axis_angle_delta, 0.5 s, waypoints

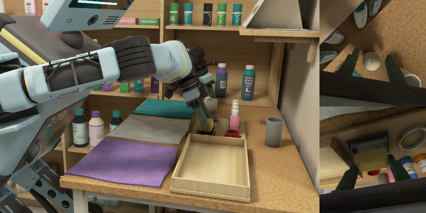R 561 118 64, 47 -2 -88, 2 100 -1, 63. L 547 528 44, 36 21 -91, 52 -85 1, 56. Base. Camera 620 -892 397, -20 94 -27, 98 22 2

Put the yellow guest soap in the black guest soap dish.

right position: -0.1 0.0 -1.2; rotation: -0.01 0.00 1.00 0.5; gripper: 6.0
left position: 0.0 0.0 0.0
base: 0.0 0.0 0.0
